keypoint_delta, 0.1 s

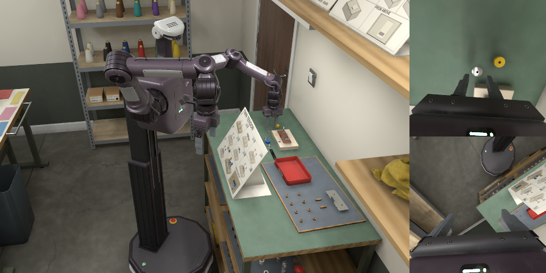R -2 741 1098, 0 100 0, 39 0 92, 110. L 392 1190 1945, 0 100 0, 99 0 13, 40. Base. Camera 1238, -1 55 84, 100 1 0

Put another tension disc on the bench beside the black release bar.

R499500500501500500501500500 L505457488499500503500500497 B500500500
